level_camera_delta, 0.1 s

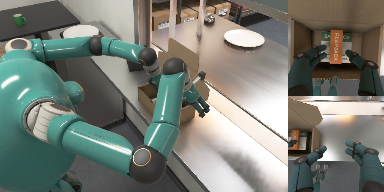R 182 637 739, 41 87 27, 58 -2 -82, 48, tips 0 -33 145, 12 32 146, -12 32 146. L 85 744 957, 33 93 19, 51 -1 -86, 48, tips 0 33 146, 12 -32 147, -12 -31 146. Base. Camera 1737, -1 62 78, 100 1 0

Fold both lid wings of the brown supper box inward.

R499494508499486498501t500500500i500500500m500500500 L475457502500502500501t500500500i500500500m500499500 B500500500
